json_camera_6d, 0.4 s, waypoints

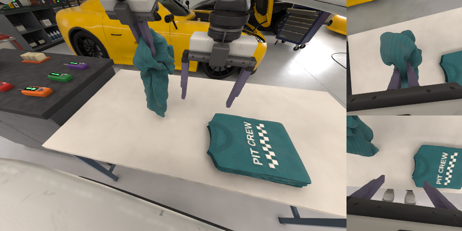R 102 -54 362, 0 66 75, 96 21 -18, 128. L -86 -231 415, 15 29 95, 95 22 -22, 15. Base. Head 16 49. Camera 508, 0 -66 -76
{"right": {"position": [0.102, -0.054, 0.362], "rotation": [0.279, -0.725, 0.630, 0.960, 0.211, -0.182], "gripper": 0.128}, "left": {"position": [-0.086, -0.231, 0.415], "rotation": [0.275, -0.930, 0.245, 0.950, 0.225, -0.216], "gripper": 0.015}, "base": [0.000, 0.000, 0.000], "head": [0.282, 0.856]}

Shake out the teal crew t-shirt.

{"right": {"position": [0.102, -0.055, 0.362], "rotation": [0.278, -0.725, 0.630, 0.960, 0.211, -0.182], "gripper": 0.128}, "left": {"position": [-0.080, -0.293, 0.349], "rotation": [0.271, -0.963, -0.011, 0.930, 0.265, -0.254], "gripper": 0.008}, "base": [0.000, 0.000, 0.000], "head": [0.282, 0.856]}
